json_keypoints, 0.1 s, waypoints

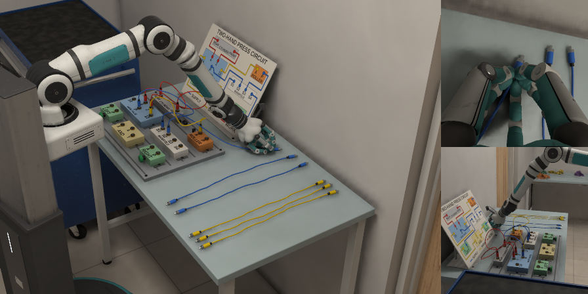R 767 -262 17, 52 -48 -71, -80 -55 -22, 7, tips 0 -12 146, 10 -3 145, 7 9 145, -5 10 145, -10 -5 145. Base. Camera -770 -1561 1346, 58 59 -55, 71 -70 0
{"arm": {"points": [704.3, -204.5, 102.0, 777.8, -254.3, 20.2, 756.2, -269.2, 14.3], "thumb": [0.0, -11.6, 145.6], "index": [10.1, -3.4, 144.7], "middle": [7.4, 9.1, 145.5], "ring": [-4.8, 9.9, 144.9], "little": [-9.7, -5.0, 144.9]}, "base": [0.0, 0.0, 0.000]}

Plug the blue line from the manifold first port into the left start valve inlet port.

{"arm": {"points": [703.2, -204.4, 115.7, 773.7, -256.1, 32.9, 757.6, -267.1, 28.6], "thumb": [0.0, -7.9, 143.7], "index": [5.5, -1.5, 142.1], "middle": [3.4, 4.9, 142.7], "ring": [-3.3, 4.6, 142.1], "little": [-6.2, -1.8, 141.9]}, "base": [0.0, 0.0, -0.001]}
